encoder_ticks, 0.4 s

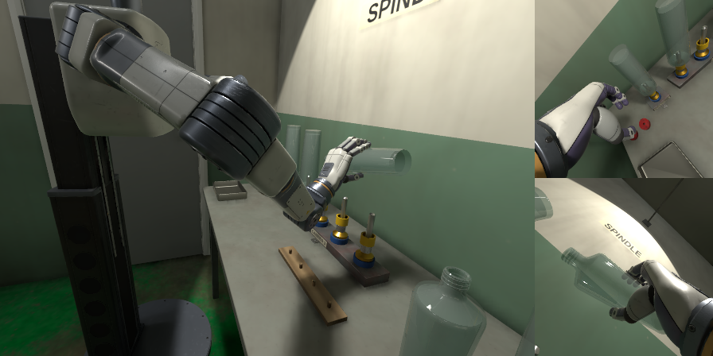R joints 65 42 -111 85 92 78 -38, 646 -160 1025, 96 29 0, -7 23 97, 64, tips 17 10 125, 20 91 128, 3 87 125, -13 87 122, -27 89 109. L joints 84 89 -89 134 58 -62 53, 441 339 1033, 0 0 -100, -100 0 0, 44, tips 16 -17 124, 24 -76 125, 6 -77 125, -10 -40 66, -21 -39 59. Torso joints 749. Base. Camera 304 -748 1166, 15 94 -30, 99 -15 4
2783,2529,787,3012,3092,2934,1619,64,17,10,125,20,91,128,3,87,125,-13,87,122,-27,89,109,3008,3064,1035,3570,2710,1346,2645,44,16,-17,124,24,-76,125,6,-77,125,-10,-40,66,-21,-39,59,749,0,0,2048

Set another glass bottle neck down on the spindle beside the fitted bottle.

2902,2520,725,3097,3045,2729,1294,49,15,48,116,20,80,129,4,70,123,-12,84,122,-28,88,110,3008,3066,1035,3571,2709,1347,2645,44,15,-17,124,24,-76,125,6,-77,125,-10,-40,66,-21,-39,60,749,0,0,2048
